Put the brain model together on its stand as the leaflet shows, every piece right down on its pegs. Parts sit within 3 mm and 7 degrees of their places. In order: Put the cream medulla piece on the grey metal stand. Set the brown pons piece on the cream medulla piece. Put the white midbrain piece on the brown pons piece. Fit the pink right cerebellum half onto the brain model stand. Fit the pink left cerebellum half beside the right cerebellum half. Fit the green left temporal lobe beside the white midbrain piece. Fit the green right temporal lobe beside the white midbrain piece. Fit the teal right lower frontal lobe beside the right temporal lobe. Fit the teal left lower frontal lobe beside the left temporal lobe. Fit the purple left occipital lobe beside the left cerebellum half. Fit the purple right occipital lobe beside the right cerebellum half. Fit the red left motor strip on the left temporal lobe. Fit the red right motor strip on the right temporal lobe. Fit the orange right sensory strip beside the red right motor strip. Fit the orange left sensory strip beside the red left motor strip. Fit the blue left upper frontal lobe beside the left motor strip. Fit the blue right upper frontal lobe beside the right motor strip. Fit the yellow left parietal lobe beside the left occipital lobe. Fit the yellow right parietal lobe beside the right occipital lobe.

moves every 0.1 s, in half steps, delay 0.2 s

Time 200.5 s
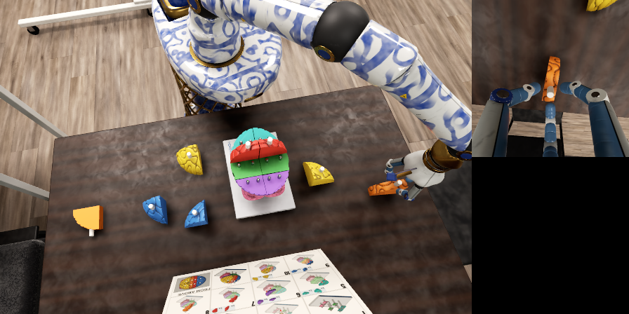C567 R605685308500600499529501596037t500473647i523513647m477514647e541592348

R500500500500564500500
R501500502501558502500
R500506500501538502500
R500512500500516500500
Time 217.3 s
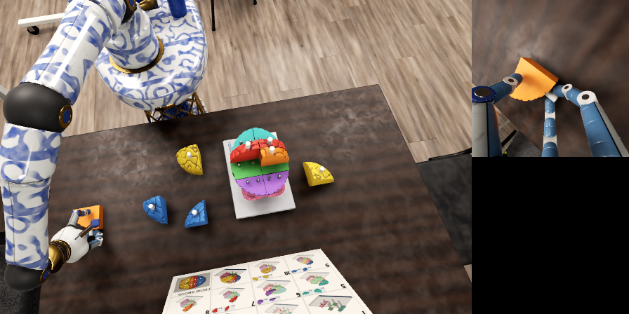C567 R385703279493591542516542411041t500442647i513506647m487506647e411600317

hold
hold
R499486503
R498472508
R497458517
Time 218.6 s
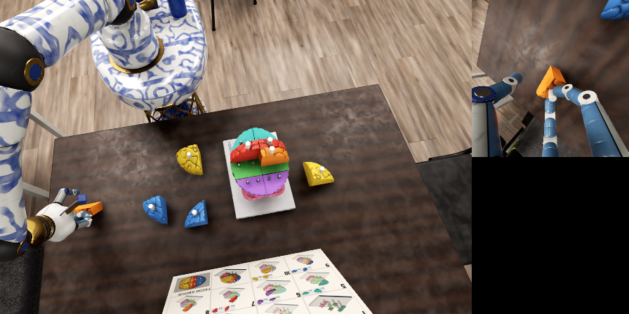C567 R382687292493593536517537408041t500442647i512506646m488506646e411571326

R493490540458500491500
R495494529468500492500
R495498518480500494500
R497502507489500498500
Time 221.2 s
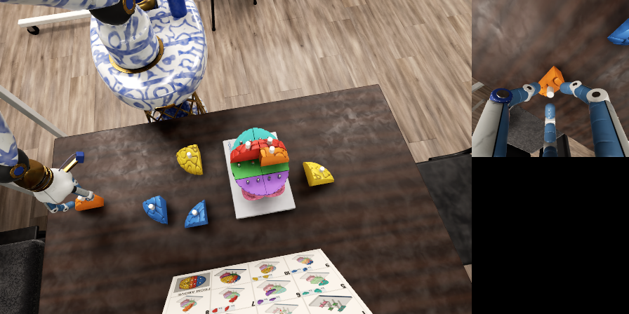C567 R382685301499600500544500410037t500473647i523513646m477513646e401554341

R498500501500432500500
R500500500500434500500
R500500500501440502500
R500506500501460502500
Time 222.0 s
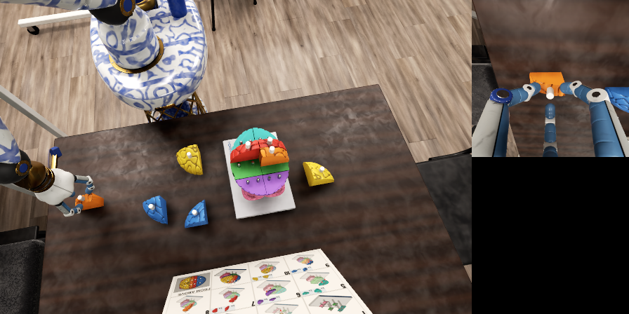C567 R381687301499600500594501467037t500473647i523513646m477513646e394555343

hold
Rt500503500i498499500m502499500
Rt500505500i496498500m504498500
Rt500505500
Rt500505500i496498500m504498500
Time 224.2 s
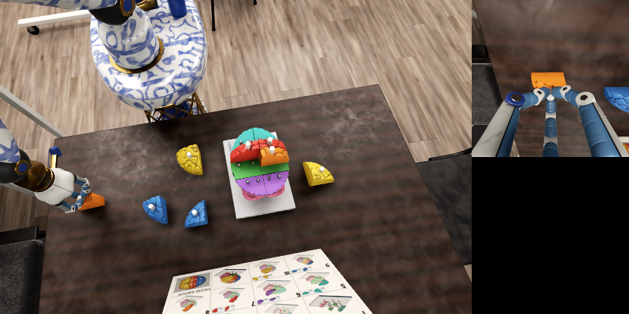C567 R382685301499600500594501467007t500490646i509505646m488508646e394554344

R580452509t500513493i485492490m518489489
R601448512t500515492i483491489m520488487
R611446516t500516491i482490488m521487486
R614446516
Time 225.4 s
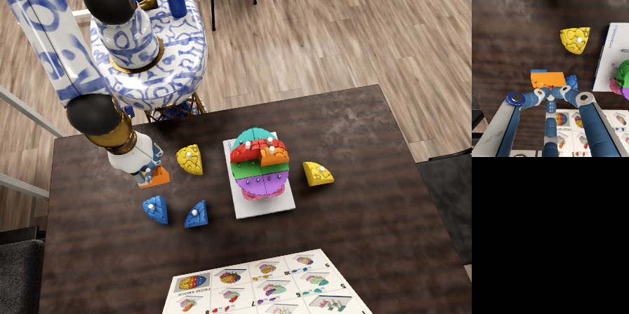C567 R443652309499600500594501467007t500491646i509505646m489508646e424534365

R615444515
R615446515
R611446516502502499500
R606452516
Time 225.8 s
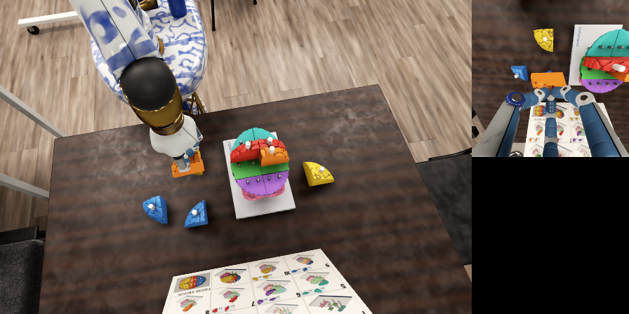C567 R468640312499600499594501467007t500491646i509506646m489508646e431532370

R598470514
R587492512
R570524509
R552552506
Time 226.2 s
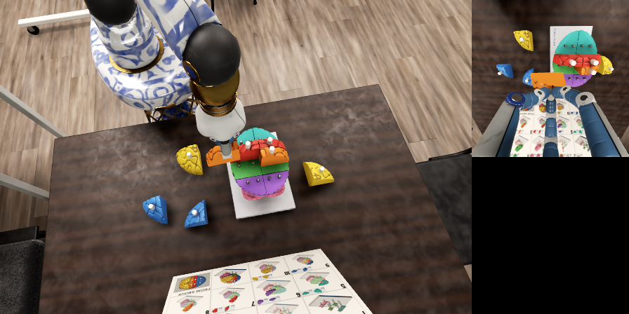C567 R490632315499600500594501466007t500491646i509506646m489508646e438534368

R529566505i482492488m521486485
R511564502
R500548500
R497530499
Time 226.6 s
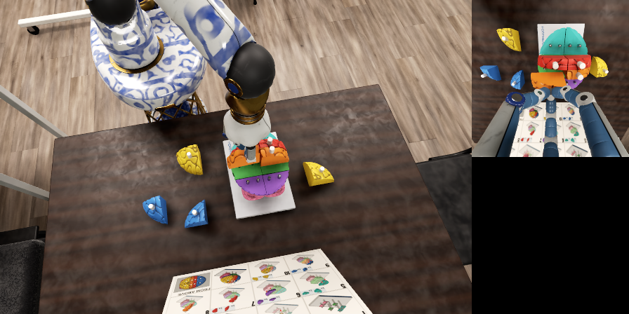C567 R500643316499600500594501466007t500491646i509506646m489508646e445539362

R500514500
hold
Ri482493489
hold
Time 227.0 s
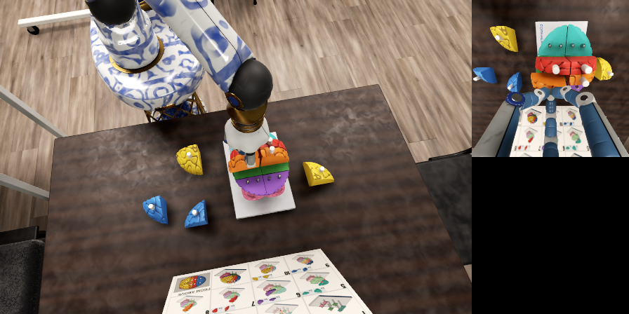C567 R500649316499600500594501466006t500491646i509506646m488508646e447541359

hold
R503502508498500501500
R507504514497500502500
R508504516495502503500
R508504512
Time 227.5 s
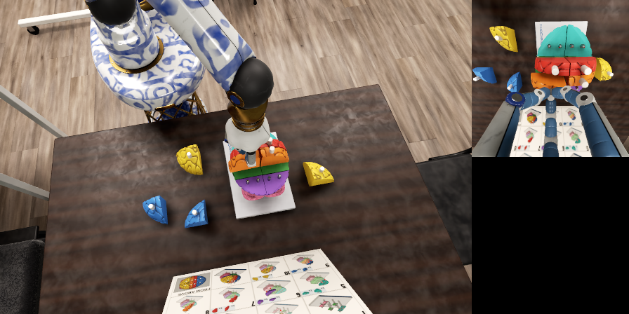C567 R500650317499600499594501466007t500491646i509506646m488508646e448541359

R504508507498500501500
R501514502
R500518500
R500518500
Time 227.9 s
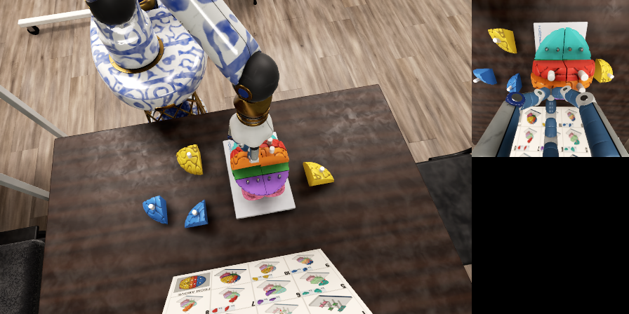C567 R502651319497600497594501465007t500491646i509506646m488508646e450541361

R501518502i483493490m522487485
R500514500
R500508500
hold
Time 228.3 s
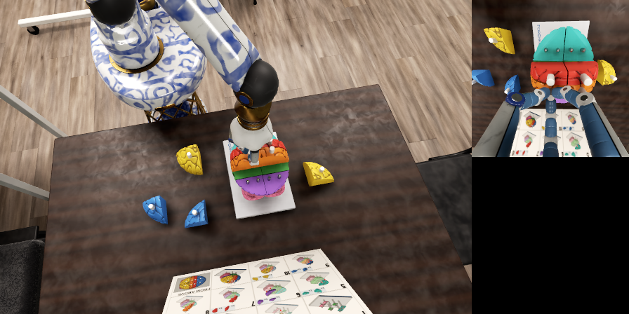C567 R502655319497600497594501465007t500491646i509506646m488508646e451543359

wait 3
Rt500508496i491496496m512493494
R497500499t500499500i499500500m501500500
R497498499i501500500m499500500
R500498500t500498500i501501500m499501500
R500498500t500498499i501501499m499501499
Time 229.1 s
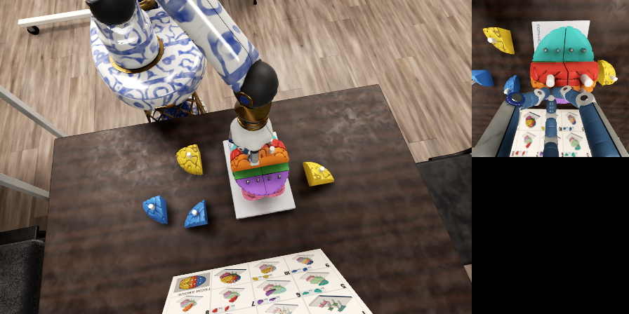C567 R502656319498600497594501465008t500490646i510506646m488509647e451543359

R500494500t500498499i502501499m498501499
R500486500t500492500i506503500m494502500
R497474499i506503500m495501500
R491450497501496502500t500494501m497500500
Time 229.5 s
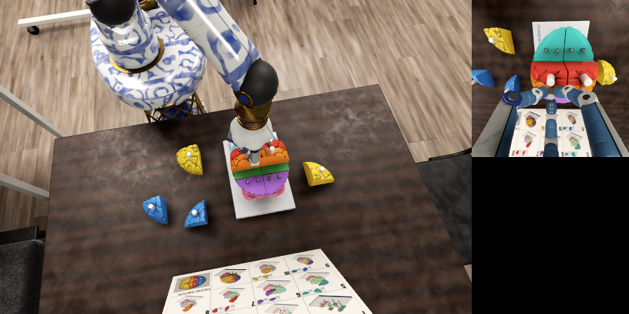C567 R502655319497600497594501465013t500487645i512508646m486510646e451543359

R481430493501492502500m500499500
R458436484500482500500
R437458477502470499500
R422498470503464501500
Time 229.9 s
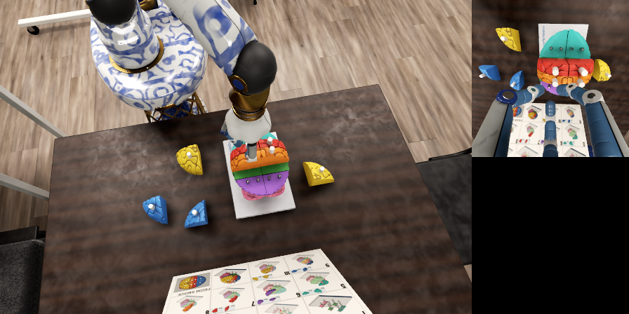C567 R499643318497600497595502470024t500480646i517510646m482510646e447539363

R416532467503460501500i500500501
R408560465501456502500
R401572462501454502500
R398576462503452501500
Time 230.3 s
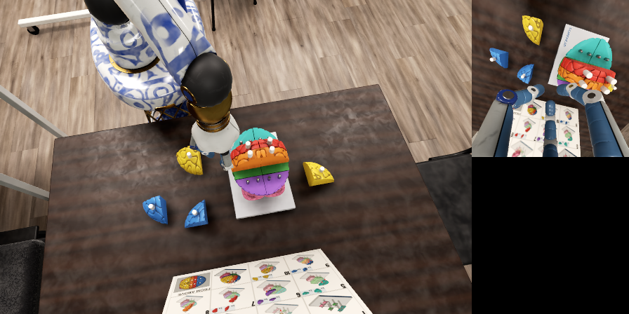C567 R482645312499600498600501497024t500480646i518511646m483510647e438536364

R398578462502452499500
R396578463500452500500
R396576463500452500500
R401572462500454500500
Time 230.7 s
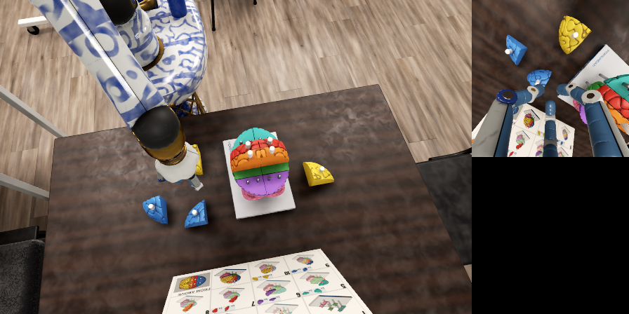C567 R460662304500600500595501532024t500480647i517511647m483510647e430540354

R408568465500458500500
R424558471498464501500
R440546478498472501500
R458530484500482500500
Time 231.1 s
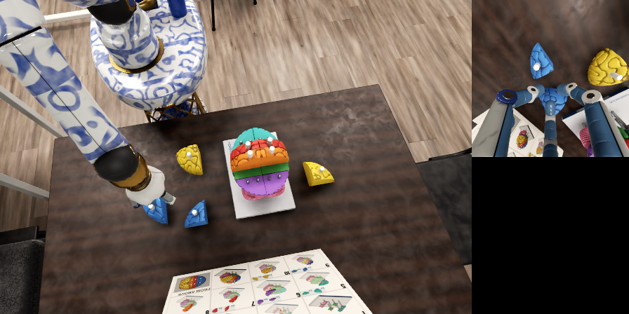C567 R440677297500600501580499561024t500480647i517510647m483510647e418549343

R475516490500488500500
R489506495
R497502499
hold
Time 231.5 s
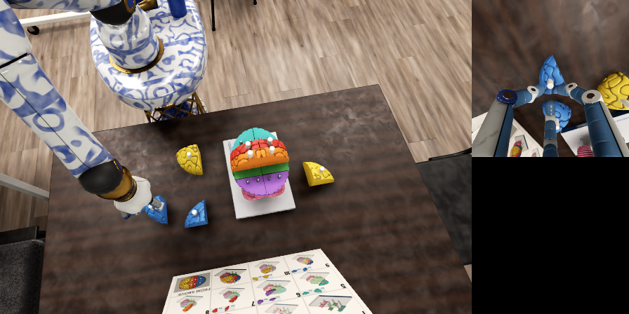C567 R432683294500600501571499571024t500480647i517510647m483510647e411554338

hold
hold
R498510501
R498520501498498501500
R498528501
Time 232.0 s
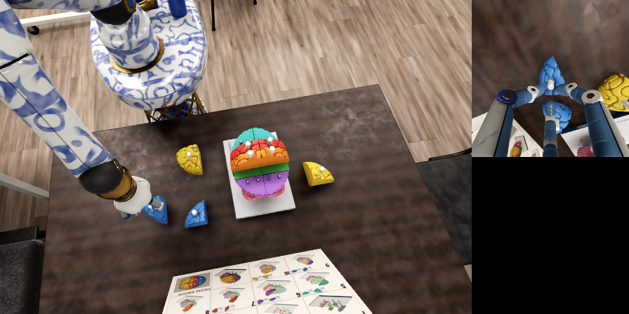C567 R432683294500600500571500571024t500480647i517510647m483510647e411555338

R498530501
R498526501
R500518500
hold
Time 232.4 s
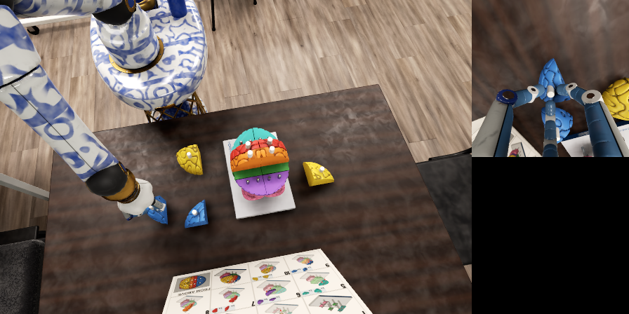C567 R431689294500600500570500571024t500480647i517510647m483510647e412558335

hold
Ri500501500
hold
Rt500503500i498500500m502499500
Rt500505500i496499500m504498500
hold
Rt500505500i496499500m504498500
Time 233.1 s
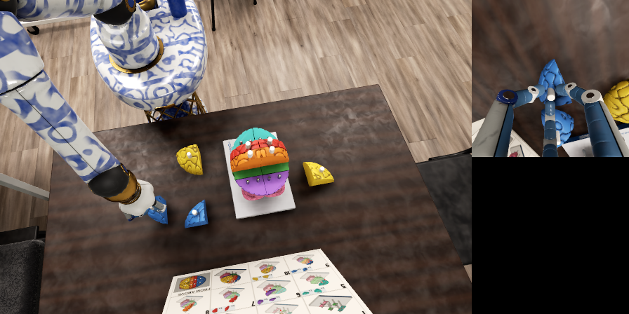C567 R431691294500600500570500571021t500482647i517509646m483509646e413559334

Rt500505500i496499500m504498500
Rt500505500m504498500
Rt500505500i496499501m500501500
Rt500501499i499500500m502500499
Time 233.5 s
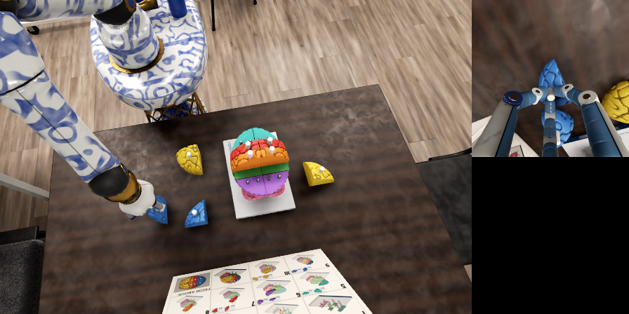C567 R431691294500600500570500571011t500488647i512506646m487506647e413559334

Rt500507496i492496496m509495495
Rt500512492i485492490m518490489
R500500500t500513493i484491490m518490489
R500486500t500510495i487494493m514492492
R504470502500502500500i488494493
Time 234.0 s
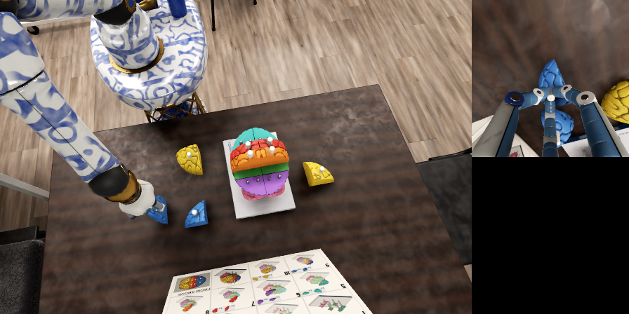C567 R431691294500600500570500571008t500490646i511506646m488506646e413559334

R518458512500510500500
R534448523500522500500t500510494i486493491m515491491
R553438537500536500500t500512493i484492490m517490489
R570430547500548500500t500514493i483491489m519489488
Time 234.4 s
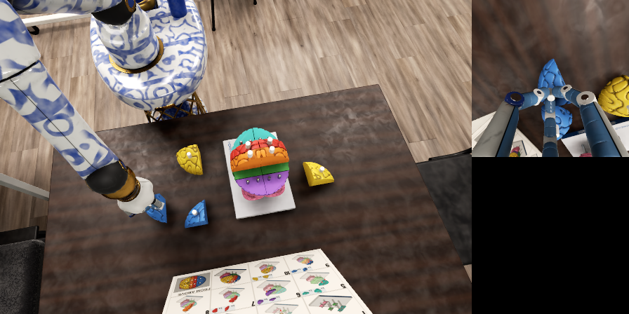C567 R433686295500600500572500569007t500490646i511505646m488506646e413555337

R580426553502554499500t500514492i482491488m520489487
R584424555502556499500
R583422558502556499500
R583422558502556499500
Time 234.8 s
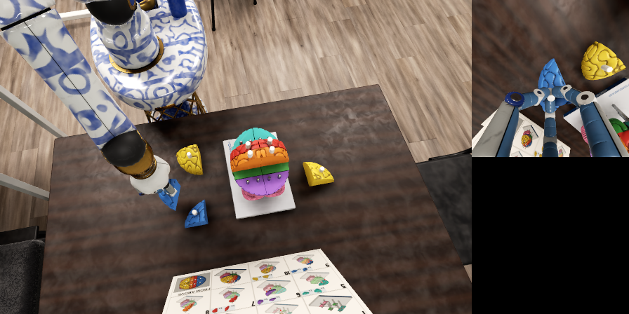C567 R447671304499600499591501542007t500490646i510505645m489506646e423544348

R583422558502556499500
R585422556502556499500
R585422556502556499500
R582424556503556498500
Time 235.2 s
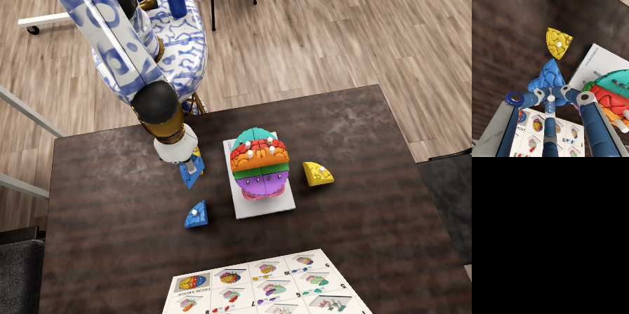C567 R464655316499600499600501502007t500490646i510505645m489506646e431535364

R580430553503554498500
R576442550502552499500
R572468548502548499500
R566498545502544499500
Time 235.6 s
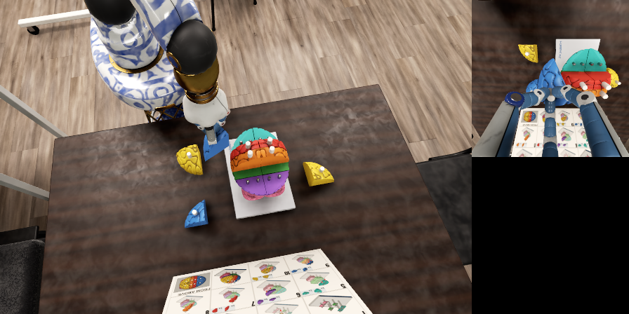C567 R484638329499600500591500458007t500490646i510505645m489506646e436530378

R555530536502536499500
R541554526502528499500
R522566515
R506564506499506498500
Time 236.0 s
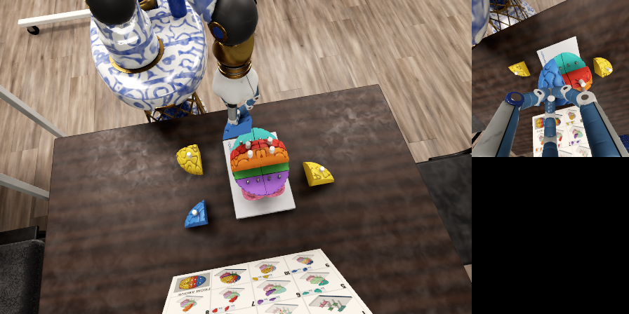C567 R496638337499600500576500435007t500490646i510505645m489506646e440532377

R500548500
R500528500
R500512500
hold
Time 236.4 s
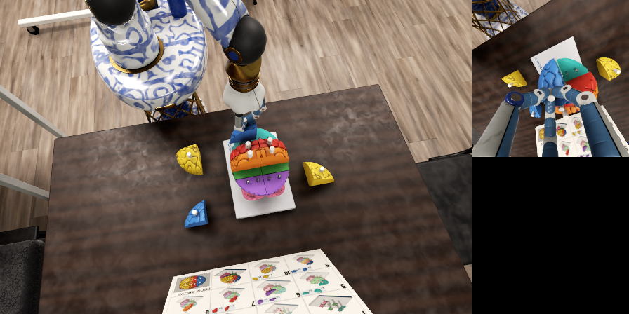C567 R499652339500600500570500429007t500490646i510505645m489506646e447536371

hold
hold
hold
R500502493t500513493i481492488m520488487
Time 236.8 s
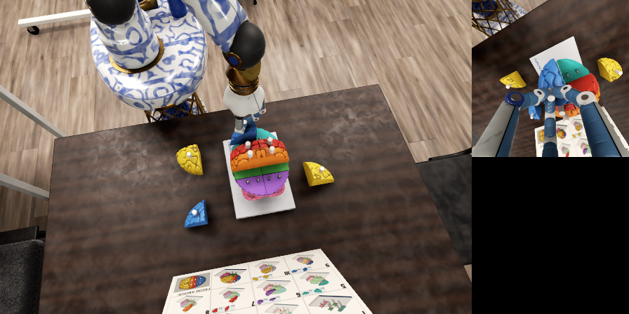C567 R499653339500600500571500429007t500490646i510505645m489506646e447536370

R502504484499500503500
R503504483
R503506486
R500508493498500501500
R499512498
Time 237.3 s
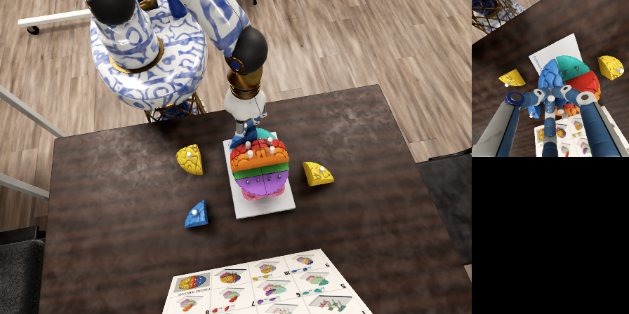C567 R499654337499600500571501429007t500490646i510506645m488506646e448537369

R500516500
R500520500
R500518500
R500514500
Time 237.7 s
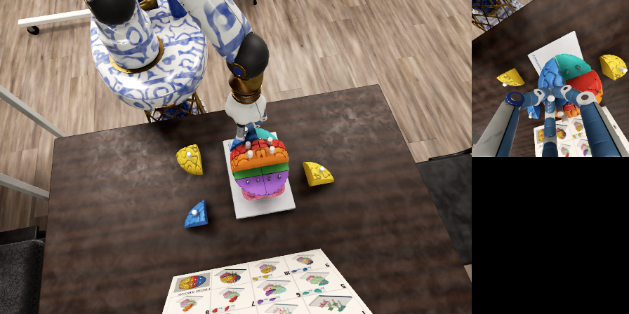C567 R499656336498600499571501429007t500490646i510506645m488506646e450538367

hold
R500502500
hold
hold
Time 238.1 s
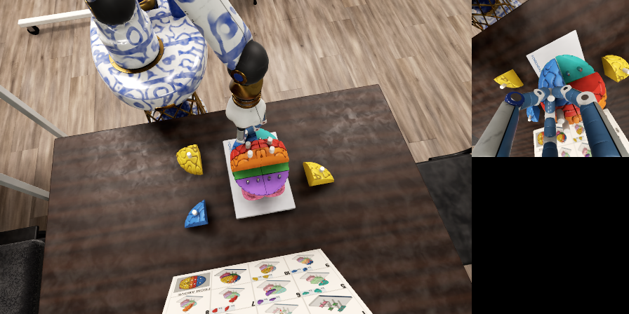C567 R499660336498600499571501429007t500490646i510506645m488506646e451539366

hold
Rt500507497i490495495m511494494
Rt500500501i499500500m501500500
R500498500t500499500i501501500m499500500
R499498498t500499499i501501500m499501500
R499496498t500498499i501501499m498501499
R500494500t500498499i502501499
R500486500t500493500i505504500m495503500
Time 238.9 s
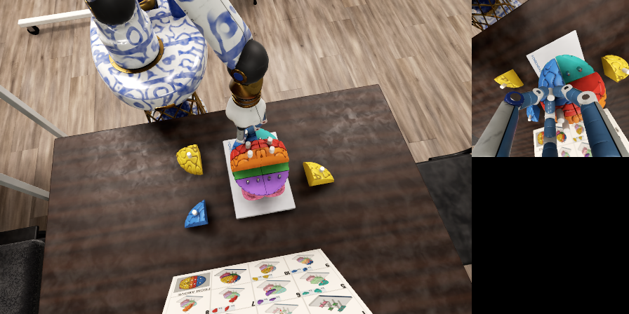C567 R499659336498600499571501429011t500488646i512506646m487507647e451539366

R500476500m497502501
R499450498i503502501m498502501
R495428496t500498501
R483424482500496500500i501500501m500501500
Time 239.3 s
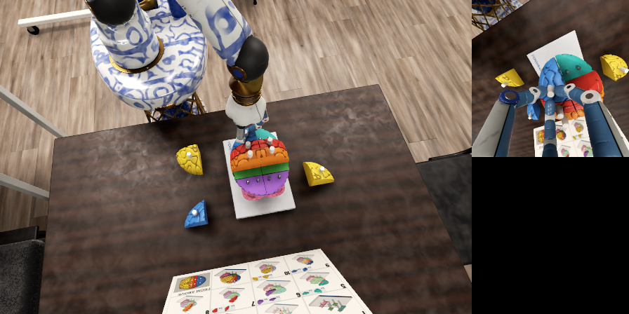C567 R499656335498600499571501429020t500483646i516509646m483509646e450538367

R472438465502492499500
R460466447503488501500
R453498440501486502500
R453534435500486500500
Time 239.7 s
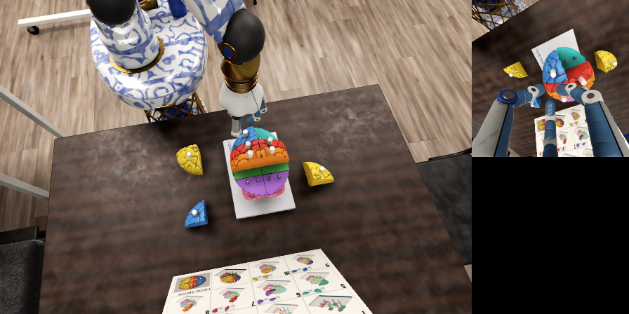C567 R496642332499600499573500431023t500481647i517510647m483510647e442534372

R450562435500486500500
R448578432500486500500
R447584430500486500500
R444586429499484498500
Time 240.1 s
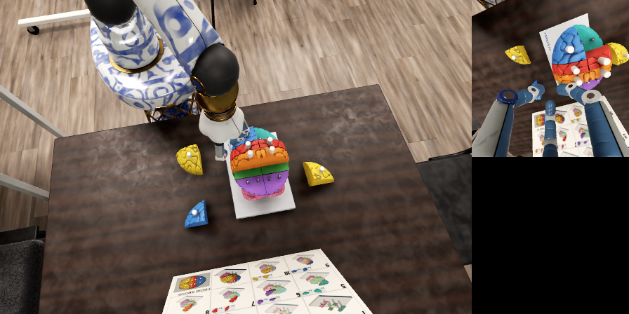C567 R486648318499600500579501439023t500481647i518510647m483510647e441536365

R444586429499484498500
R448584432497486499500
R453578435497486499500
R460566447497488499500
